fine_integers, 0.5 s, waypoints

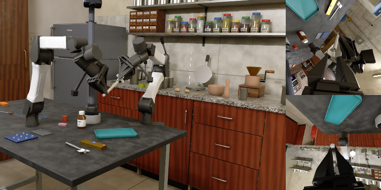R 296 43 211, -30 69 -65, -80 -56 -22, 11. L 227 125 267, 32 -81 -49, 69 -16 71, 26. Camera 1540 -62 412, -96 22 -16, 21 98 4
29636,4318,21115,-22159,10234,8390,1058,22669,12485,26713,18292,9927,-1515,2576

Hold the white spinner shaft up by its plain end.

29627,4334,21131,-22159,10224,8390,571,22468,12633,27043,18195,9812,-1437,2132
